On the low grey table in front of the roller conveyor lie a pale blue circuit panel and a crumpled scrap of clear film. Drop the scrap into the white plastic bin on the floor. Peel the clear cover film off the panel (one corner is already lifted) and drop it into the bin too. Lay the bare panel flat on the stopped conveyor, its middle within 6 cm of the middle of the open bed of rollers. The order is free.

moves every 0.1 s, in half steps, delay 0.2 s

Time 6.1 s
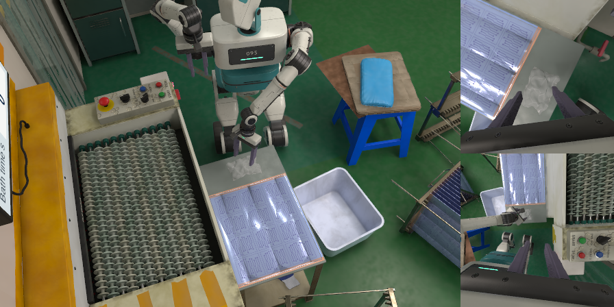C555 R456802558501600500401501489039e421770615 L493929541488598484421500561079e552813581

L500554500e512554488
L498534499e507538492
L500522500e505524496
L500510500e504514498
L500504500e503506499
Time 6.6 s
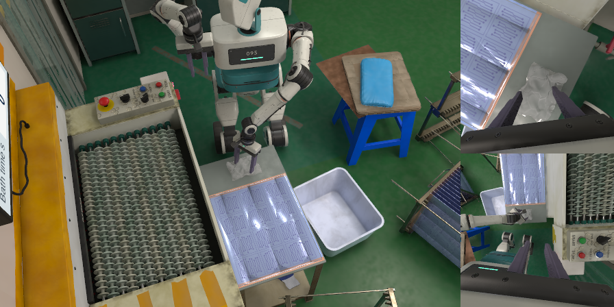C555 R456802558500600500401500489039e421770615 L493944541488598484421500561079e554830576

Le500500500
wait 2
L500500500500500500490
L500500500500500500490
L500500500500500500490
hold
L500500500500500500490
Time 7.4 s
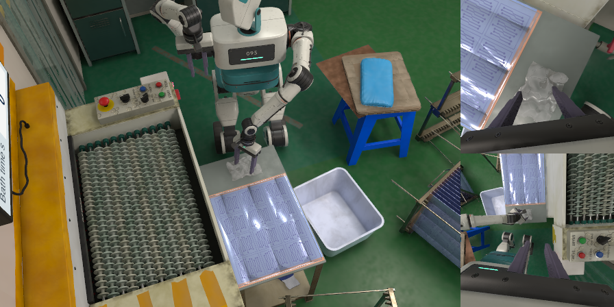C555 R456802558500600500401500489039e421770615 L493945541488598484421500561079e555831576

L500500500500500500490
L500500500500500500490
L500500500500500500490
L500500500500500500490
L500500500500500500490
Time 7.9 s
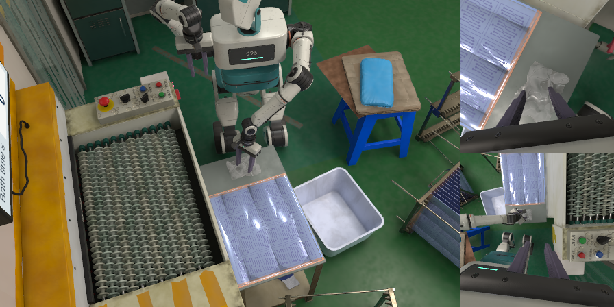C555 R456802558501600500401501489039e421770615 L493945541488598484421500561059e555831576

L500500500500500500490
L500500500500500500490
L500500500500500500490
L500500500500500500490
L500500500500500500490
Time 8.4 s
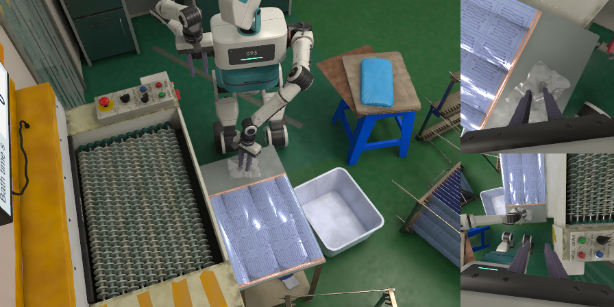C555 R456802558501600500401501489039e421770615 L493945541488598484421500561029e555831576

L500500500500500500490
L500500500500500500490
L500500500500500500495
hold
hold
